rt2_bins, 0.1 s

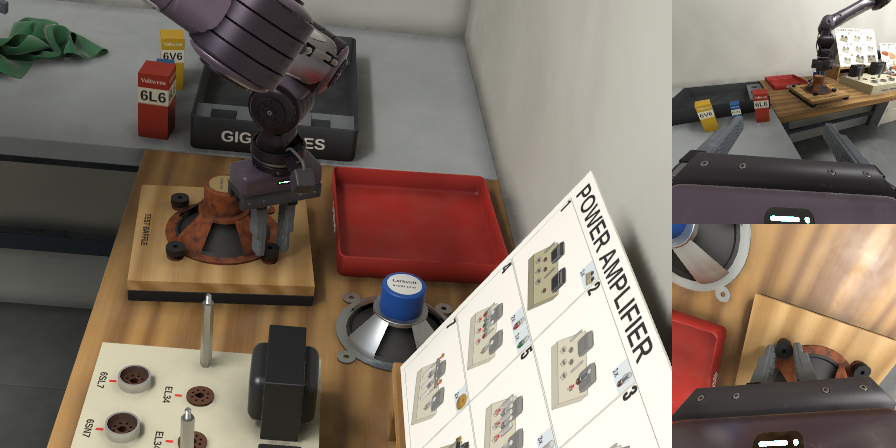R 436 -290 61, 0 0 -100, -94 34 0, 24. L 408 350 162, 38 -91 -15, -93 -37 -8, 110. Base. Camera -425 -1094 840, 66 53 -53, 67 -73 10

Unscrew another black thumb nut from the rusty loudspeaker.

0 128 128 128 128 128 173 218 128 128 128 128 128 128 0 128 128 128
